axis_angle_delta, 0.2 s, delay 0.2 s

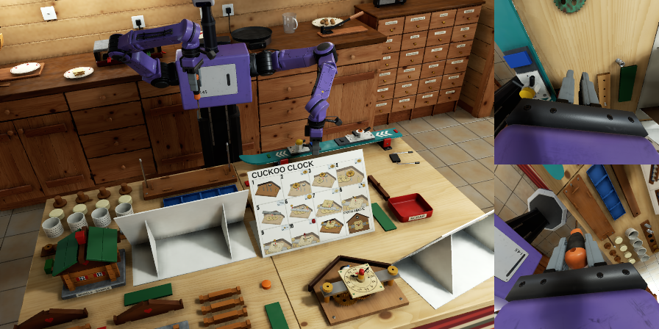R 408 -81 426, -1 0 -100, 93 -38 0, 33. L 509 377 122, -2 1 -100, 96 -28 -2, 15. Base. Camera 1928 -30 1078, -82 7 -57, 13 99 -6

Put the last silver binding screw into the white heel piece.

right position: 0.0 0.0 0.0; rotation: 0.57 0.82 -0.04 0.1; gripper: 0.0
left position: 5.1 -11.2 -0.2; rotation: -0.01 0.00 -1.00 40.7
base: 0.0 0.0 0.0
